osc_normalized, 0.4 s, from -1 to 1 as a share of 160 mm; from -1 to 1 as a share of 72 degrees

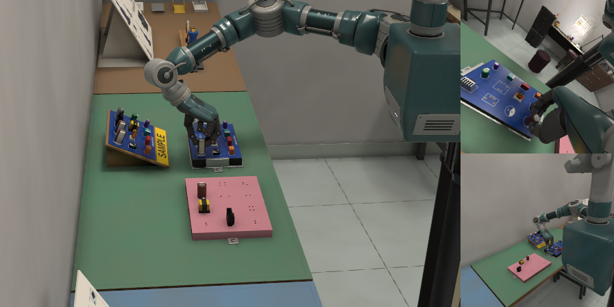R 526 -243 67, 0 -1 -100, -100 -4 0, 14, tips 15 30 124, 24 59 125, 6 60 125, -11 43 56, -22 42 51. Base. Camera 575 1558 954, -6 -89 -46, -100 6 3

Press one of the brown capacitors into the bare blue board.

[-0.007, 0.000, -0.054, 0.000, 0.000, 0.000, 1.00, 0.008, 0.022, -0.011, -0.002, -0.013, -0.003, 0.001, -0.006, 0.000, 0.000, 0.000, 0.000, 0.000, 0.000, 0.000, 0.000, 0.000, 0.000]
